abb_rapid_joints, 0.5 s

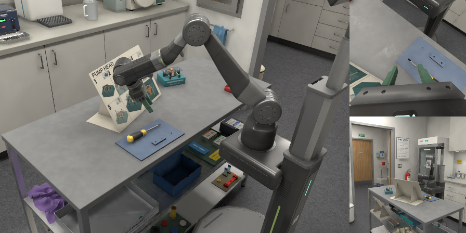R joints -42 53 66 -6 92 -9, 487 266 115, -31 -42 -85, -80 60 -1, 55. Torso joints 522. Base. Camera -497 1096 901, 59 -60 -54, -68 -73 6
MoveAbsJ [-42.0,53.2,66.0,-6.1,91.7,-9.3], vmax, fine, tool0;
g_MoveTo 54.8;
Set_torso [522.3];
Set_base [0.0,0.0,0.0];

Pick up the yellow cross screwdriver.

MoveAbsJ [-61.0,68.2,52.7,-23.8,105.7,-26.1], vmax, fine, tool0;
